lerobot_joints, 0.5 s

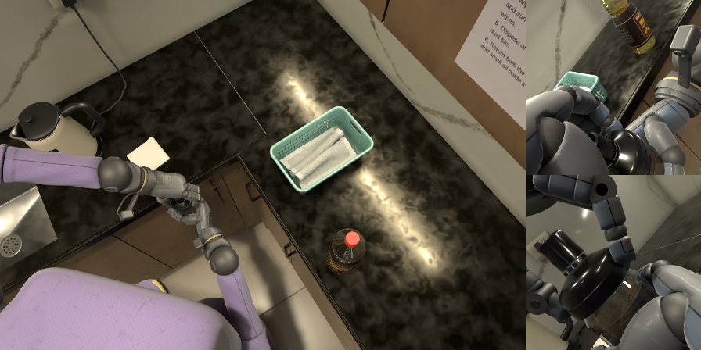R joints 9 5 -30 116 34 -31 64, 451 42 114, 11 99 -5, 99 -11 -1, 18, tips 17 18 105, 26 51 105, 7 51 105. L joints 131 21 -127 111 111 -22 7, 447 11 169, 1 -1 -100, -36 93 -1, 46, tips 19 -8 106, 26 -70 107, 7 -70 107. Torso joints 330. Camera 203 -340 1108, 35 17 -92, 24 -97 -8
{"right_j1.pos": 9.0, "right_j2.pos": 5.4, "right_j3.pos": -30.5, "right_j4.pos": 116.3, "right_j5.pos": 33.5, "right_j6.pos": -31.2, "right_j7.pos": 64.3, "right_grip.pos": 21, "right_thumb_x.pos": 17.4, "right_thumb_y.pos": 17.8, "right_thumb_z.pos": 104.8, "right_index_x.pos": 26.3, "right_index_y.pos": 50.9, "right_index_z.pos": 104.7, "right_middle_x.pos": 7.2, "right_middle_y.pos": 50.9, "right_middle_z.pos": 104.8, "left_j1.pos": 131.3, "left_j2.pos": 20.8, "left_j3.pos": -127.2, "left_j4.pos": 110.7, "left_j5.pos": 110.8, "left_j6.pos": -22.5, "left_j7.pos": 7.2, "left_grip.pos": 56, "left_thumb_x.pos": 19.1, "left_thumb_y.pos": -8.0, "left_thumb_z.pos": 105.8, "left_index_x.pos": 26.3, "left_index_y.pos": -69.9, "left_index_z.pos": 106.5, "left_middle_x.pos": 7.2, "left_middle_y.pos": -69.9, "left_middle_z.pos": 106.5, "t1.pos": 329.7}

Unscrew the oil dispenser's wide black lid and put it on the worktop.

{"right_j1.pos": 8.7, "right_j2.pos": 5.2, "right_j3.pos": -30.4, "right_j4.pos": 116.3, "right_j5.pos": 33.1, "right_j6.pos": -31.2, "right_j7.pos": 64.2, "right_grip.pos": 3, "right_thumb_x.pos": 18.3, "right_thumb_y.pos": 37.0, "right_thumb_z.pos": 101.2, "right_index_x.pos": 26.3, "right_index_y.pos": 35.3, "right_index_z.pos": 97.5, "right_middle_x.pos": 7.2, "right_middle_y.pos": 45.3, "right_middle_z.pos": 103.5, "left_j1.pos": 147.8, "left_j2.pos": 5.3, "left_j3.pos": -144.2, "left_j4.pos": 115.8, "left_j5.pos": 82.3, "left_j6.pos": -6.5, "left_j7.pos": 63.8, "left_grip.pos": 38, "left_thumb_x.pos": 20.1, "left_thumb_y.pos": -45.1, "left_thumb_z.pos": 95.8, "left_index_x.pos": 26.3, "left_index_y.pos": -43.4, "left_index_z.pos": 97.5, "left_middle_x.pos": 7.2, "left_middle_y.pos": -54.4, "left_middle_z.pos": 103.5, "t1.pos": 329.7}
